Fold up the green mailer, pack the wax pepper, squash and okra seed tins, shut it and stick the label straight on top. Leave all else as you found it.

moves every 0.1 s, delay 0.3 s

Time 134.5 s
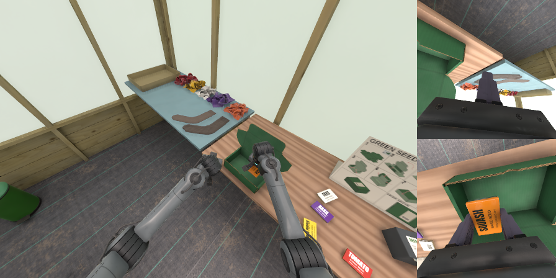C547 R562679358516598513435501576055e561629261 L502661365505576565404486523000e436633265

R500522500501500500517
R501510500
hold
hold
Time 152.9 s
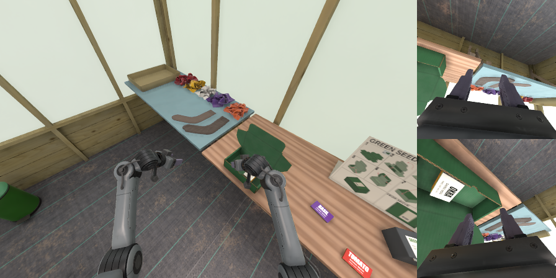C547 R535662358485580558402497479056e561643245 L454660365533577555415500552056e432641256

hold
R500500500
hold
hold
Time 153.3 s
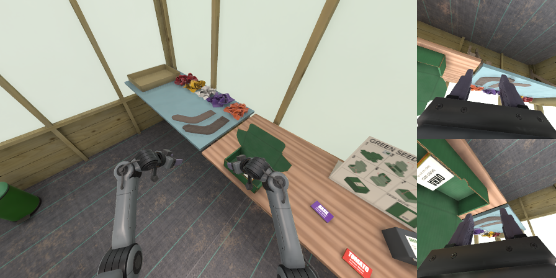C547 R531660358478577560406500465056e560643244 L454660365533577555415500552056e432641256

hold
hold
L499500501
hold
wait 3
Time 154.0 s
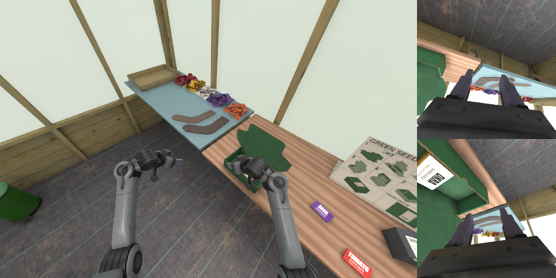C547 R531661358478577560406500465056e560644244 L453660365533577555415500552056e432641256

B502504494
B504511484
B507518472
B511525461
B514531451
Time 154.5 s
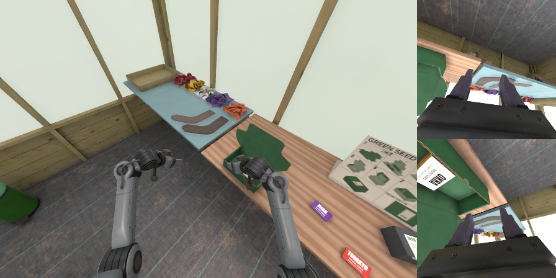C547 R531661358478577560406500465056e560643244 L454660365534577555415500552056e432641256

B516536443
B518541436
B520544431
B522546427
